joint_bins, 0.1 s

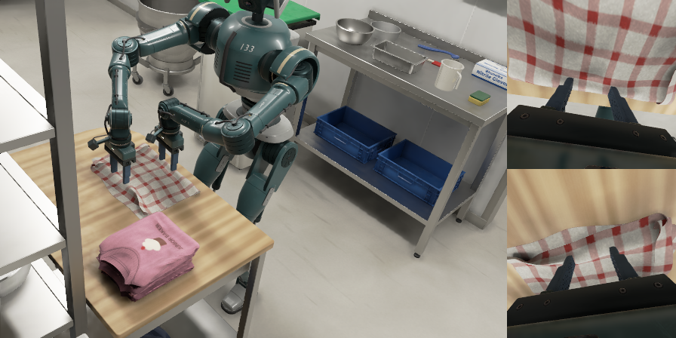R joints 80 12 -102 68 85 -73 -121, 524 -41 846, 1 0 -100, -2 -100 0, 61. L joints 74 13 -99 102 72 -81 87, 355 -13 847, -1 0 -100, -7 -100 0, 61. Torso joints 424. Base. Camera 1255 1126 1892, -62 -52 -58, -71 69 14

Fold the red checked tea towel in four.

128 126 128 126 128 128 127 141 127 125 128 126 127 128 132 141 128 128 128 128
